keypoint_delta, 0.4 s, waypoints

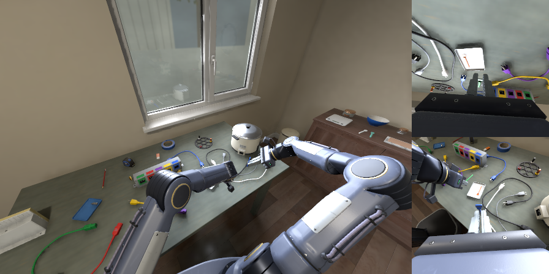R 241 559 510, -68 71 19, 27 1 96, 4. L 20 668 493, -34 84 43, -78 0 -63, 11. Base. Camera 772, 0 60 80, 100 0 0

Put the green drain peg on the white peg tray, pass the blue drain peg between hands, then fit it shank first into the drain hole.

R499499499501501505498501496 L499500499508499508491499494 B502492500
